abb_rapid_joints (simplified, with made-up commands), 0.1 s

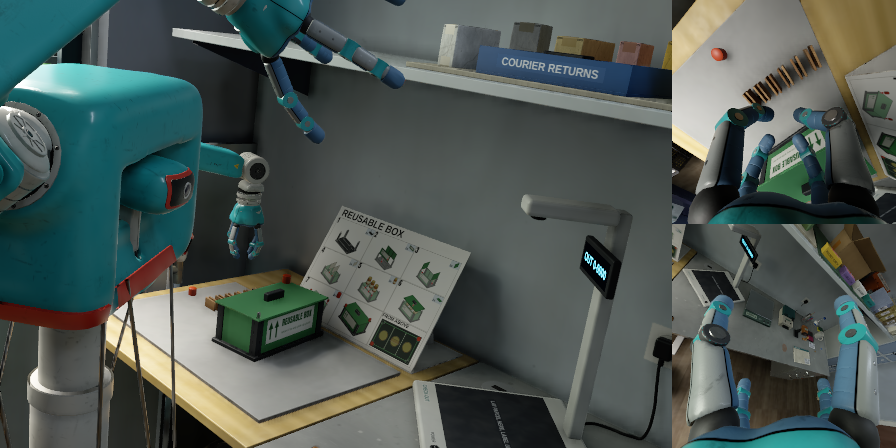R joints 44 90 10 120 104 -68 112, 409 -304 694, 75 51 -43, 54 -84 -4, 126, tips 0 -73 123, 72 0 123, 0 72 123, -72 0 123. L joints -42 59 34 80 -108 78 24, 82 742 155, 1 0 -100, 47 88 0, 34, tips 0 23 123, 24 0 123, 0 -24 123, -23 0 123. Torso joints 550. Base. Camera 486 -1010 730, -10 96 -26, 98 14 12
T_ROB_R: MoveAbsJ [44.0,90.3,9.8,120.4,103.7,-68.0,112.3], v10, fine, tool0;
T_ROB_R: g_MoveTo 126.1;
T_ROB_R: Set_thumb [0.0,-72.6,123.2];
T_ROB_R: Set_index [72.4,0.0,123.3];
T_ROB_R: Set_middle [0.0,72.4,123.3];
T_ROB_R: Set_ring [-72.4,0.0,123.3];
T_ROB_L: MoveAbsJ [-41.7,59.0,33.9,79.9,-107.7,78.2,23.6], v10, fine, tool0;
T_ROB_L: g_MoveTo 33.8;
T_ROB_L: Set_thumb [0.0,22.9,122.6];
T_ROB_L: Set_index [23.5,0.0,123.0];
T_ROB_L: Set_middle [0.0,-24.3,123.4];
T_ROB_L: Set_ring [-23.3,0.0,123.3];
Set_torso [549.6];
Set_base [0.0,0.0,0.0];

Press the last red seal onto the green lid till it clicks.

T_ROB_R: MoveAbsJ [43.7,90.3,10.0,120.5,103.6,-68.0,112.4], v20, fine, tool0;
T_ROB_L: MoveAbsJ [-47.9,57.7,36.6,76.2,-104.0,75.1,-4.9], v400, fine, tool0;
T_ROB_L: g_MoveTo 33.7;
T_ROB_L: Set_thumb [0.0,22.3,122.9];
T_ROB_L: Set_index [23.4,0.0,123.1];
T_ROB_L: Set_middle [0.0,-24.0,123.4];
T_ROB_L: Set_ring [-23.4,0.0,122.6];
Set_torso [550.7];
